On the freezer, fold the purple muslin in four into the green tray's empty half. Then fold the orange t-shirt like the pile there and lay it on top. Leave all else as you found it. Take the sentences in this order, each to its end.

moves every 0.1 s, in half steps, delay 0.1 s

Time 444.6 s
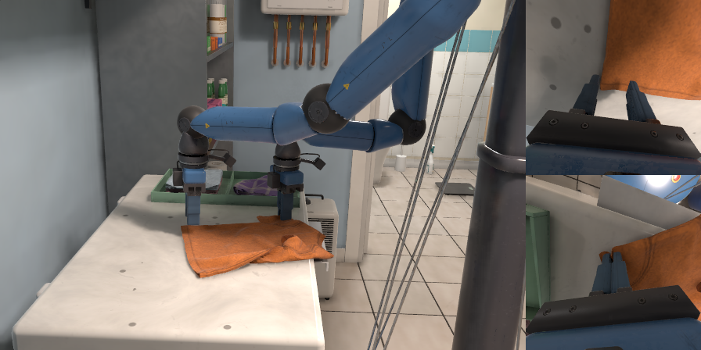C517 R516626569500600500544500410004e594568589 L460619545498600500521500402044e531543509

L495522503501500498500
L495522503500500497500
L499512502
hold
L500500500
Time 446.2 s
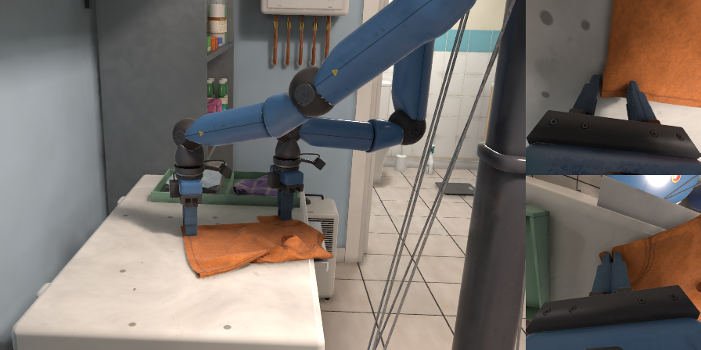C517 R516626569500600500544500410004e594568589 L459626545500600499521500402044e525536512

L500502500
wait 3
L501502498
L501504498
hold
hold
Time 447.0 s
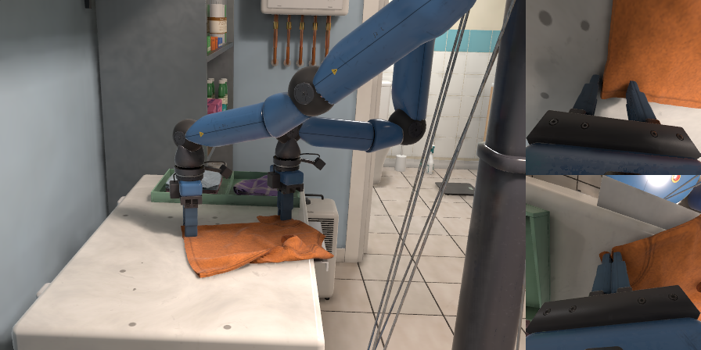C517 R516626569500600500544500410004e594568589 L459626545500600499521500402044e525536512

L500504500
hold
hold
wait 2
L501504498501500498491
hold
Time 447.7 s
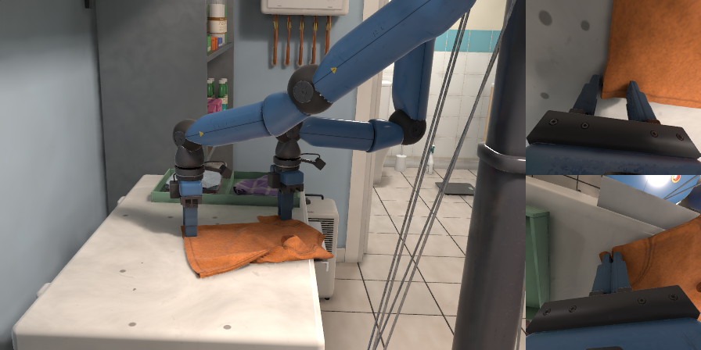C517 R516626569500600500544500410004e594568589 L459626545500600499521499402044e524535512

hold
hold
hold
hold
L502504501502502501492
hold
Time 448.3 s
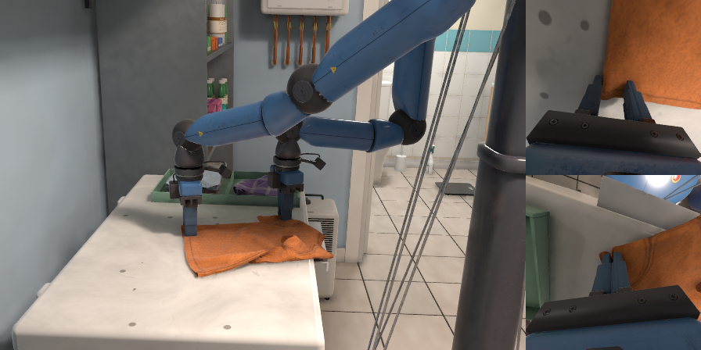C517 R516626569500600500544500410004e594568589 L459626545500600500521500402028e525536512

L500504500500500500497
hold
L502506501501500498494
hold
L500504500
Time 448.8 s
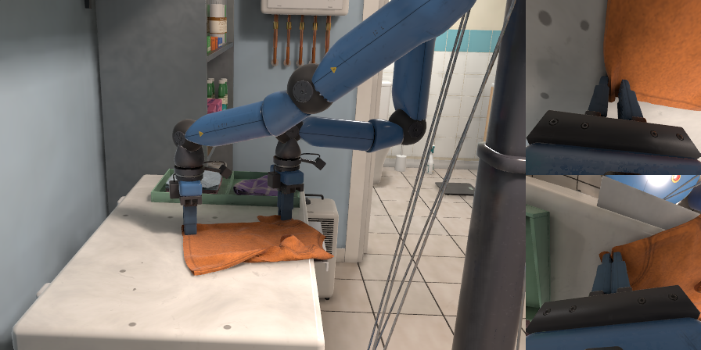C517 R516626569500600500544500410004e594568589 L459626545500600500521500402019e524535512

hold
L502504501500500500490
hold
hold
hold
L501504498500500500495
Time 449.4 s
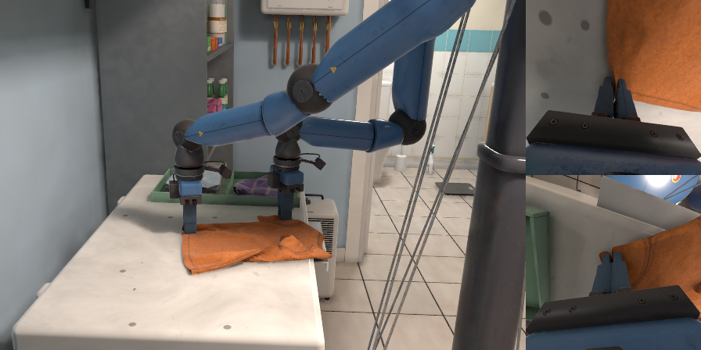C517 R516626569500600500544500410004e594568589 L459626545500600499521499402009e524535512

hold
hold
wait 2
L502504501501500498490
hold
hold
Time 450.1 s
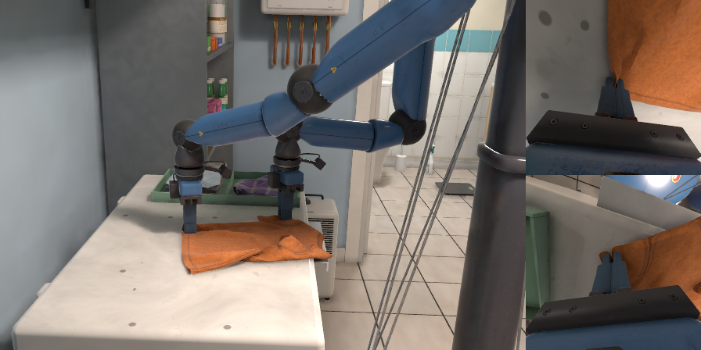C517 R516626569500600500544500410004e594568589 L459626545500600500521500402003e524535512

R500490497 L501500498
R501482496500502500500 L503498497
R501478496500504500500 L501494496502502501500
R501478496 L501492496
R502478494500502500500 L501490498
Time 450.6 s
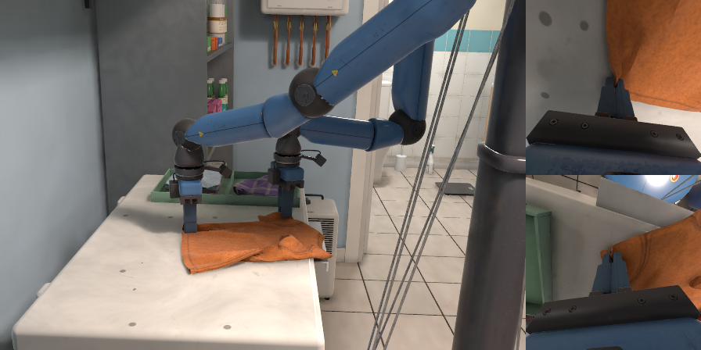C517 R517622569500600500542500409004e594568589 L459625545500600500520500402003e526538511

R501478493500504500500 L501490498
R502476489500506500500 L501488496500502500500
R503472481499508504500 L500486494
R504470477500510506500 L500484494
R505472476500510506500 L501484493500502500500
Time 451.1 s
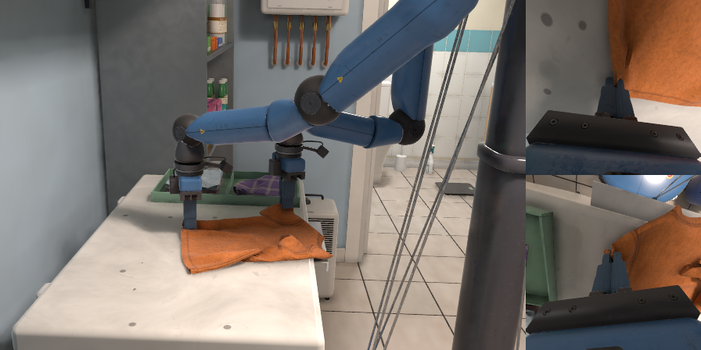C517 R517615565498600500537501407004e594568589 L459622544500600500519500402003e529541509

R504472477500508506500 L501484493
R506472478500508506500 L500484494
R504474474499510504500 L501486493
R505480470499512504500 L502490491500502500500
R505480467499512504500 L501490490
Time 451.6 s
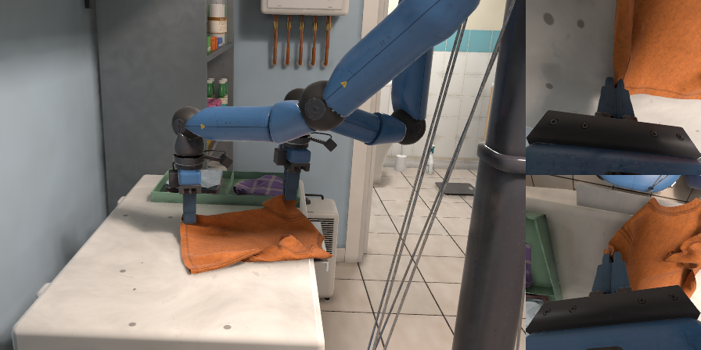C517 R518608559493600500529502404004e594568590 L459618542500600500518500402003e530543508

R506480466497512503500 L501488490
R506480466497512503500 L502488491500502500500
R506482471499512502500 L502492491
R504490483 L501494496
hold
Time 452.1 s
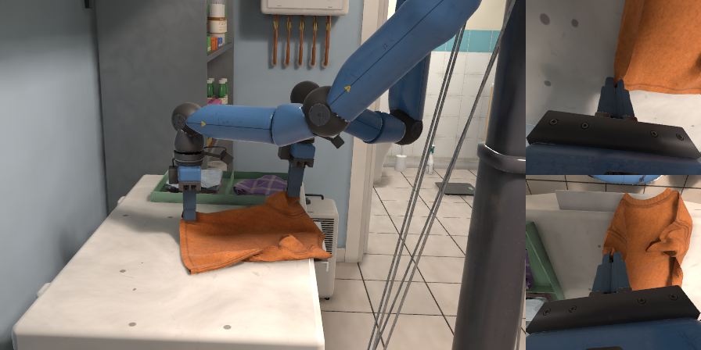C517 R520603550490599500517502402004e591568589 L460616539500600500516500401003e532545506

R500500500500500500500
hold
hold
hold
R502504491503504500500 L501500496511502502500
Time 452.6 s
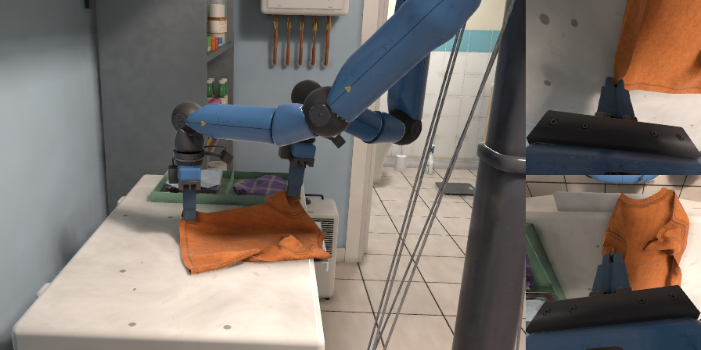C517 R520603550490599500517502402004e591568589 L460615539500600500516500401003e532545506

R503510484506510502500 L501502490523502504500
R503512479506512502500 L501504487527502505500
R504512477507510501500 L502502489529502504500
R504512480507510501500 L501502490527502502500
R504514483507512501500 L501504490526502504500
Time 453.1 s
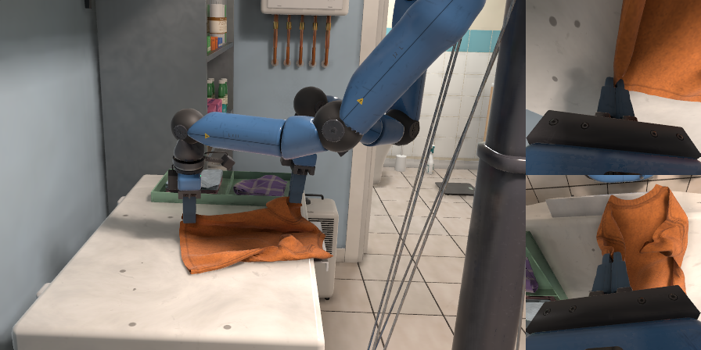C517 R521606544489599508508509401004e589568587 L460616537497597524513524404003e537552497

R503516484508512499500 L501506493526500504500
R503520484508512499500 L501508496529500504500
R503522484508512499500 L502510494529500504500
R502522486511512499500 L501508493527500505500
R505522485511512499500 L502508494527500505500
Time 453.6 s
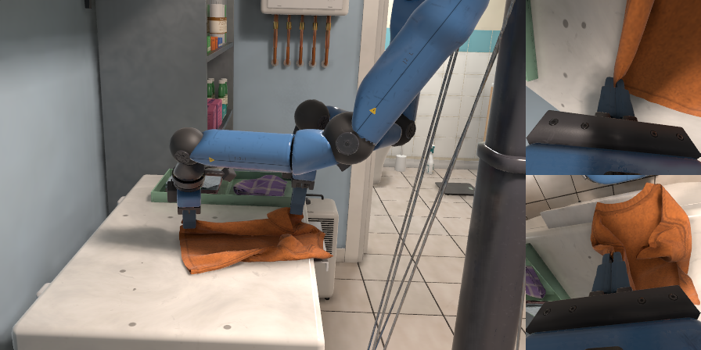C517 R521612540491598518496517402004e585567583 L460618535493587548512549413003e542555490

R505522485510512501500 L501508496526500504500
R502520489510512501500 L501508496524500503500
R501520493508510499500 L500508497523500504500
R501520493508508499500 L501508498521500503500
R501520493508508499500 L501508496521500503500
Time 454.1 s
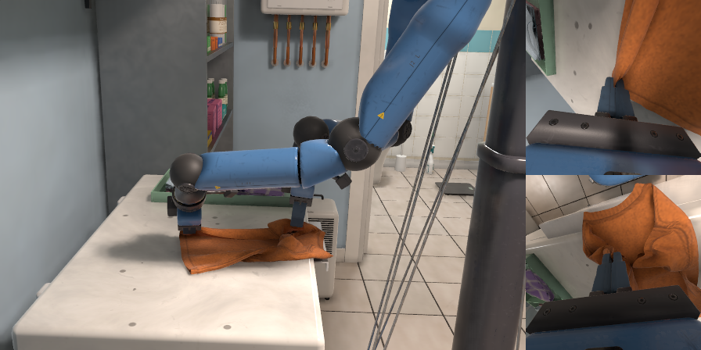C517 R522618537493596528486527405004e581567578 L460620534491574567510567427003e543556486

R502520491510508501500 L500506497521500503500
R502518494510506501500 L500506497519500503500
R501510496 L501502498511500502500
L501500498
hold
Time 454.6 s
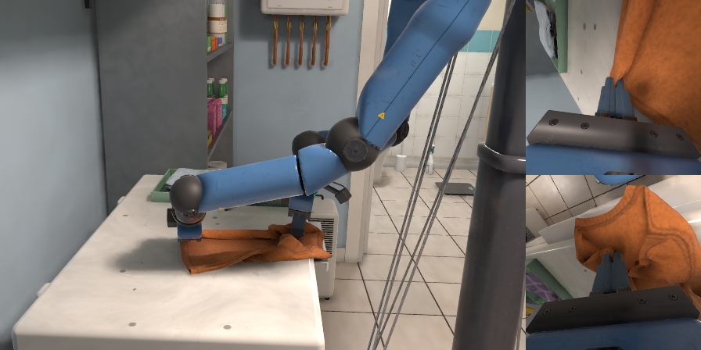C517 R522621536494594534482533407004e579566575 L460622533489564576509577436003e541556483

R502500501
R502502501500502500507 L500500500500500500510
R501506498501502498500 L501500498500500500505
R500510497500500497518 L501500496500500500514
R500508497 L501500496
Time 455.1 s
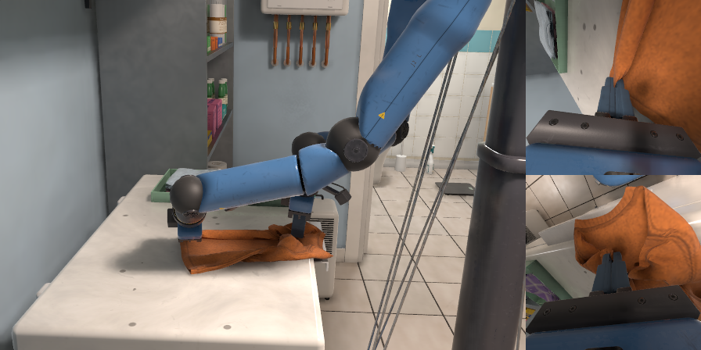C517 R522623535496594534482533407012e578566575 L461622533489564576509577436003e542556483

R501502498 L503498497
R503500497
R501500496 L501498498
R501498493497502500500 L501498493
R502498491493502499500 L501498487
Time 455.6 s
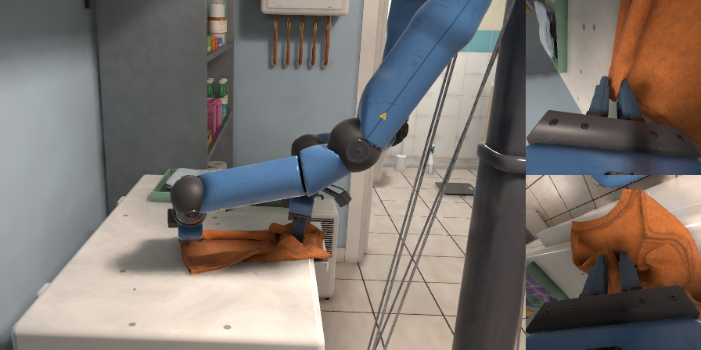C517 R523623534496594533481532407022e578566574 L461621532489564576509577436017e542556483

R501498490490500499500 L502498486
R502498489490500499500 L503496487
R504498490491500498500 L503496487
R502496491491498498506 L502496486500500500505
R501486490489496498500 L503488481
